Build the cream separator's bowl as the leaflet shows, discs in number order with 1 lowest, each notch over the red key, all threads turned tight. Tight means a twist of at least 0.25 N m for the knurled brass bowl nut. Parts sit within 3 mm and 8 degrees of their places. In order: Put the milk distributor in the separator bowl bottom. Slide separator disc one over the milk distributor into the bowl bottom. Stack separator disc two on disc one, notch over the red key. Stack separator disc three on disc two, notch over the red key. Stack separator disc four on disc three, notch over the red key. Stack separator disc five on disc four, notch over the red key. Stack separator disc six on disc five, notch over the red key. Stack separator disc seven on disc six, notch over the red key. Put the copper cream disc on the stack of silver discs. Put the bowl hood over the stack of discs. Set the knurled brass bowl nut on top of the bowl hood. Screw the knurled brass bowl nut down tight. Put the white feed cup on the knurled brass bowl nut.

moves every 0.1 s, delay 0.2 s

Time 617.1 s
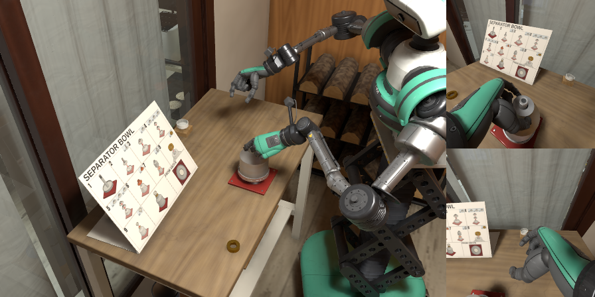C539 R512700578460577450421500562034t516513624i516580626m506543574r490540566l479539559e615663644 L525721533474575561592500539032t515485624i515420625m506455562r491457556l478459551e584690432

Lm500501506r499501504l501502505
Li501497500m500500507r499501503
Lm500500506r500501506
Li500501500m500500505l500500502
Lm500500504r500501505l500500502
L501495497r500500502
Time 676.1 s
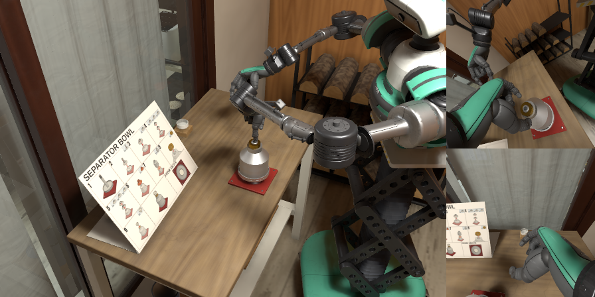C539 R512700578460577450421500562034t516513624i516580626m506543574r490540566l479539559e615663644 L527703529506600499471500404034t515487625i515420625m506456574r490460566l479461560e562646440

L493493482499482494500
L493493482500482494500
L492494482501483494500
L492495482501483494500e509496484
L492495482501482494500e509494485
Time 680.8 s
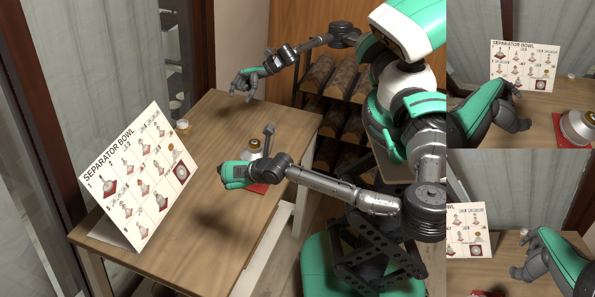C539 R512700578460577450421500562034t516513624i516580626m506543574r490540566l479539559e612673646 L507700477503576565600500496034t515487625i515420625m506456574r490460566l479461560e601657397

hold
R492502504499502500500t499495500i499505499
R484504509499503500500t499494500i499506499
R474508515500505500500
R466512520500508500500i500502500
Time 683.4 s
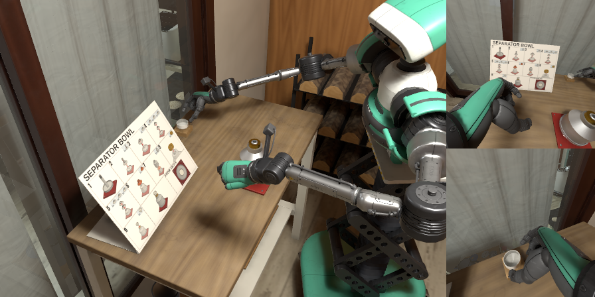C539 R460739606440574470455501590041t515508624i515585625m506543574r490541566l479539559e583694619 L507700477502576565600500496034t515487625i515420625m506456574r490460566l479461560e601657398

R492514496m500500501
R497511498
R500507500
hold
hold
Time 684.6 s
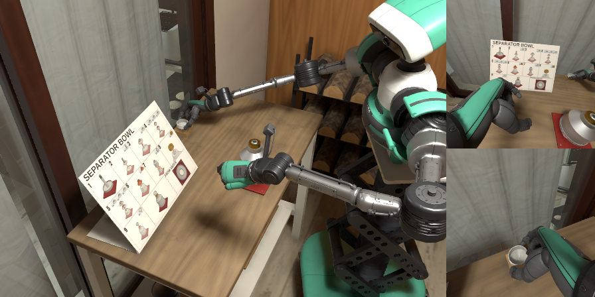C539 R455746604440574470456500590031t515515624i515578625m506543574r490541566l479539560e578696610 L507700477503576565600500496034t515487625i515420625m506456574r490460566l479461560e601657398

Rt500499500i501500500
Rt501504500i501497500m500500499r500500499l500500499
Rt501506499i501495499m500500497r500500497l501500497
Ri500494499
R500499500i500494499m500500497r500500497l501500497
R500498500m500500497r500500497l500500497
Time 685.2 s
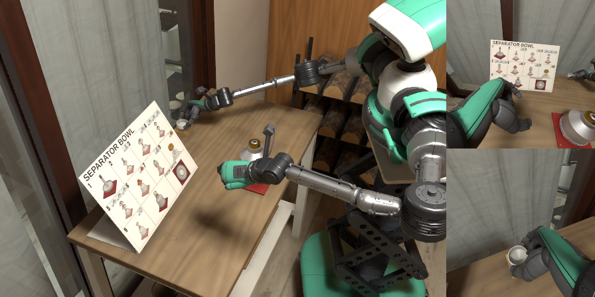C539 R455746604440574470456500590028t515517624i516575625m506543573r490541565l479539559e578696610 L507700477503576565600500496034t515487625i515420625m506456574r490460566l479461560e601657398

R500493500m500500497e500495504
R500485500m500500497r499500497l500501498e500492507
R502477499
R506474495500498500500
R514474489500494500500t500506500m500501499r500501499l500501499
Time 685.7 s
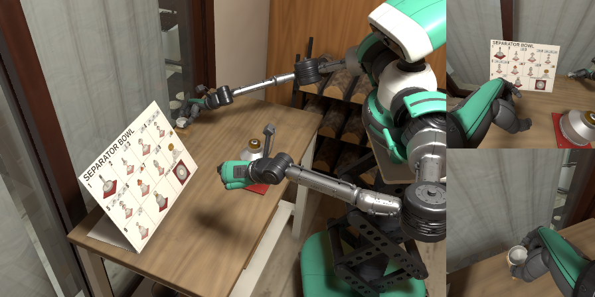C539 R455743604440574470456500590028t515517624i515575625m506544568r490540561l479539554e578694612 L507700477503576565600500496034t515487625i515420625m506456574r490460566l479461560e601657398

R525476479500488500500
R533477472500485500500
R536477469500484500500e525491529
R537476468499483500500e523488527
R537477467499482500500e521487523
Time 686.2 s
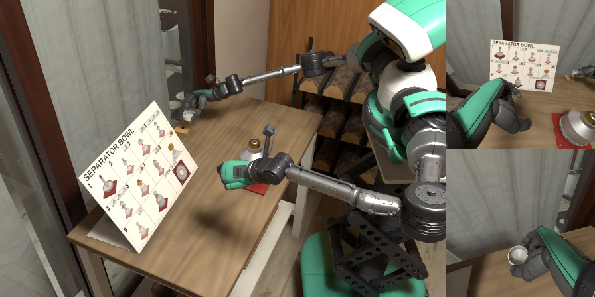C539 R465730596445574462443500582028t515517624i515575625m506544566r490541559l478541553e586692623 L507700477503576565600500496034t515487625i515420625m506456574r490460566l479461560e601657398

R537478467500482499500
R537476467500483499500
R538476467499483500500
R537476467499482500500
R536476468499482500500
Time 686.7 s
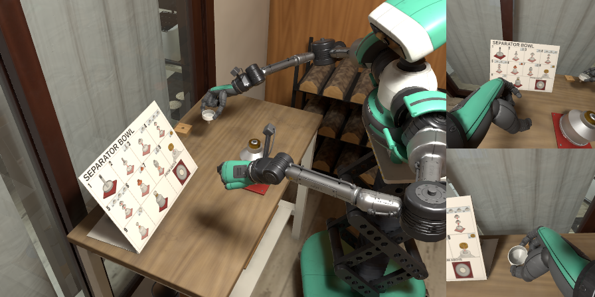C539 R486718578459574447421500562028t515517625i515575625m506544566r490541559l478541553e597686635 L507700477503576565600500496034t515487625i515420625m506456574r490460566l479461560e601656398

R536476468500483500500
R537477467500483499500t499505499
R537479466499482499500e505487506
R537483466499482500500
R537489467500483500500
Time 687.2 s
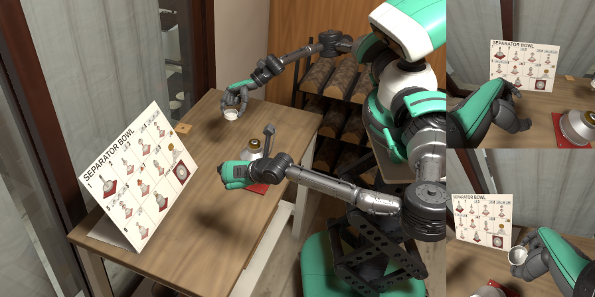C539 R506705561477574437406500535028t515517624i515575625m506544566r490541559l478541553e603680640 L507700477503576565600500496034t515487625i515420625m506456574r490460566l479461560e601656398

R530497472500486500500
R520504481499490500500
R510506490499493499500
R503503497
hold
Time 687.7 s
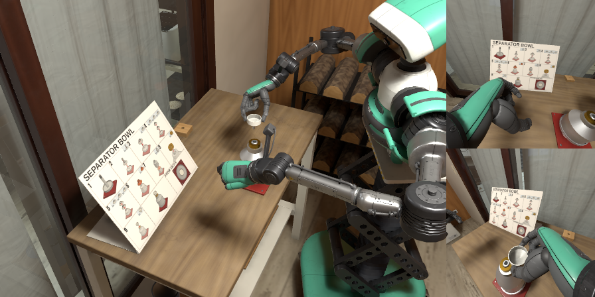C539 R524702545494574433400500509028t514517624i515575625m506544566r490541559l478541553e605678642 L507700477503576565600500496034t515487625i515420625m506456574r490460566l479461560e601656398

hold
hold
hold
R499500493
R498500485
R497500480
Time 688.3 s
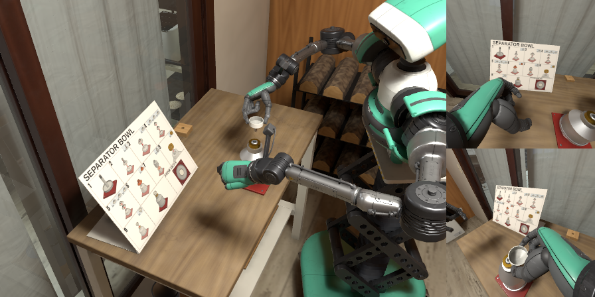C539 R525703543497574433400501506028t514517624i515575625m506544566r490541559l478541553e604678641 L507700477502576565600500496034t515487625i515420625m506456574r490460566l479461560e601656398

R497501480
R498505484500500501500
R500509490
R500510496
R500509499
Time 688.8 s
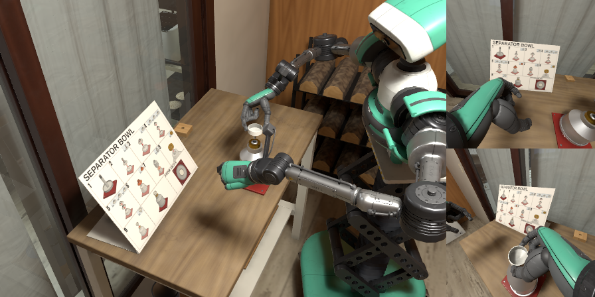C539 R523704535496574433400500506028t514517624i515575625m506544566r490541559l478541553e598682637 L507700477503576565600500496034t515487625i515420625m506456574r490460566l479461560e601656398

R500506501
Rt502506500
hold
hold
R501503500
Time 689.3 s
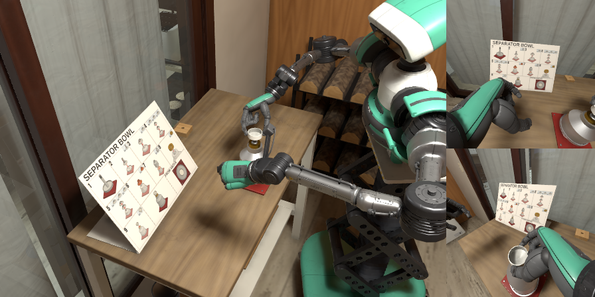C539 R523708534496574433400500506028t515517624i515575625m506544566r490541559l478541553e598684636 L507700477503576565600500496034t515487625i515420625m506456574r490460566l479461560e601656398

R500506500t500505499
R500507500
R500506500
R501504500
hold
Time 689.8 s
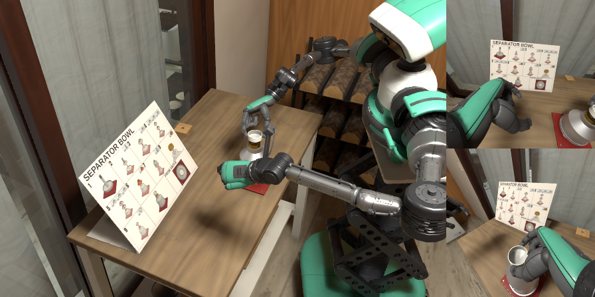C539 R523710534496574433400500506028t515517624i515575625m506544566r490541559l478541553e598685636 L507700477503576565600500496034t515487625i515420625m506456574r490460566l479461560e601656398

hold
R500500500
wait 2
Rt499503500i500497500
Rt500501500i500501500
Rt500499500
Rt500498500i500502500
Rt500497500i500502500
Rt500497500i500503500
Rt500492500i500508500m500499503r500500502l500500502
Ri500509500m500499505r500499505
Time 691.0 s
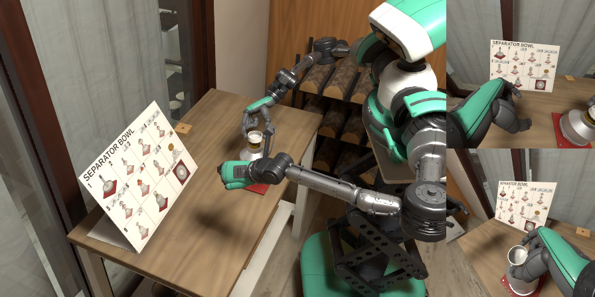C539 R524711534496574433400500506032t515514624i515577625m506544566r490541559l478541553e598685636 L507700477503576565600500496034t515487625i515420625m506456574r490460566l479461560e601656398

Rm500500506
Rm500500504r500499504l500500502
Rt500499500m500500503r500500502
Rr500500502
Rl500500502
hold
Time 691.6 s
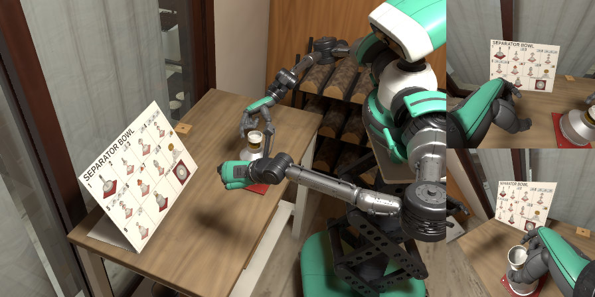C539 R524711534496574433400500506044t515506624i515587625m506543574r490540565l478541556e598685636 L507700477503576565600500496034t515487625i515420625m506456574r490460566l479461560e601656398

hold
Rl501498502
R500497503
R501491507l501499501
R501486512e506487508
R501484515e508485510
R502481518e510485510
R502477521e513484511
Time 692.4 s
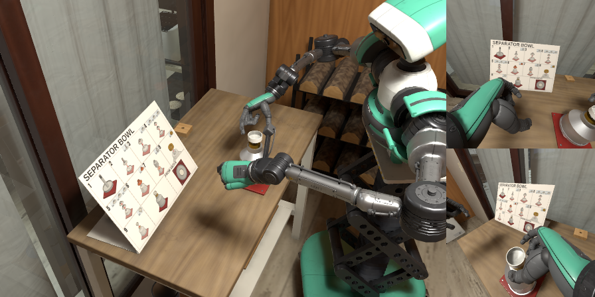C539 R524707537496574433400500506044t515506624i515587625m506543574r490540566l479539560e600683638 L507700477503576565600500496034t515487625i515420625m506456574r490460566l479461560e601656398

R501474523e515481512
R501473524e516482511
R502477520
R501483515
R500490509
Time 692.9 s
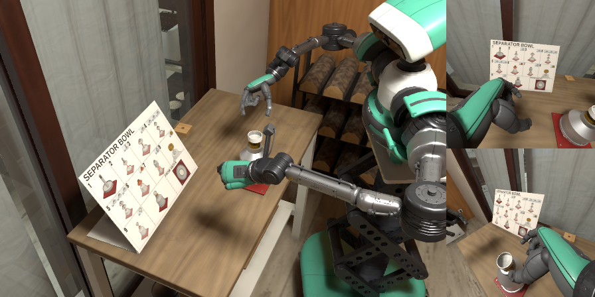C539 R524695549496574433400500506044t515506624i515587625m506543574r490540566l479539560e607674644 L507700477503576565600500496034t515487625i515420625m506456574r490460566l479461560e601656398

R500495504
hold
hold
hold
hold
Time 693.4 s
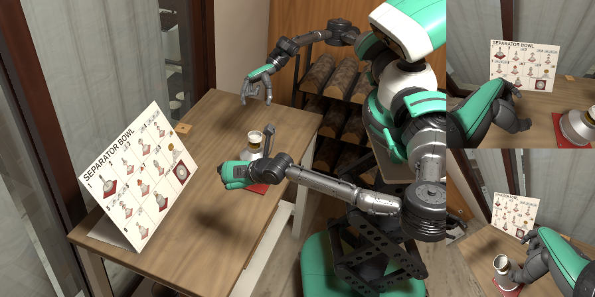C539 R525690553496574433400500506044t515506624i515587625m506543574r490540566l479539560e610671645 L507700477503576565600500496034t515487625i515420625m506456574r490460566l479461560e601656398

hold
R500501500
hold
hold
hold
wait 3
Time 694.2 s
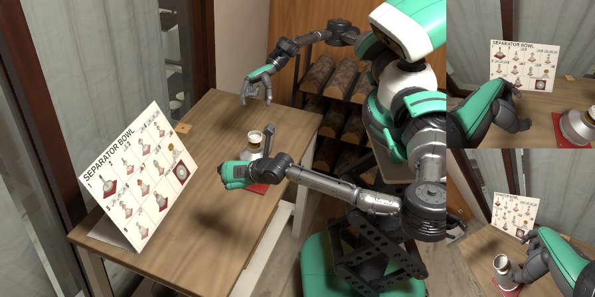C539 R525690553496574433400500506044t515506624i515587625m506543574r490540566l479539560e610671645 L507700477503576565600500496034t515487625i515420625m506456574r490460566l479461560e601656398

hold
hold
hold
hold
hold
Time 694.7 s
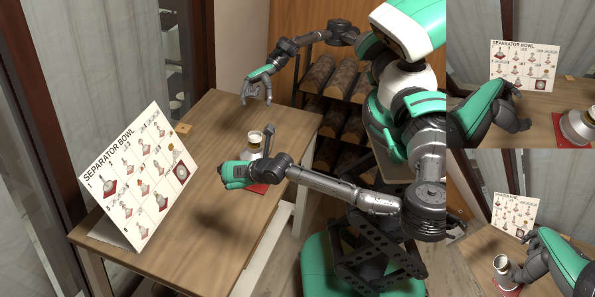C539 R525690553496574433400500506044t515506624i515587625m506543574r490540566l479539560e610671645 L507700477503576565600500496034t515487625i515420625m506456574r490460566l479461560e601656398

done
